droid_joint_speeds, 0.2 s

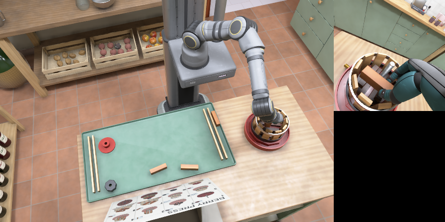R joints -43 51 -49 78 69 78 -84, 506 188 134, -28 -7 -96, 33 93 -16, 6, tips 13 27 104, 13 52 105, 5 38 53. Torso joints 587. Base. Camera 942 -305 1128, -51 8 -85, 24 97 -5

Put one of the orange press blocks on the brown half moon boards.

[0.06, 0.12, 0.10, 0.02, 0.07, -0.12, -0.10, 1.00, 0.000, 0.000, 0.000, 0.000, 0.000, 0.000, 0.000, 0.000, 0.000, 0.000, 0.000, 0.000, 0.00]
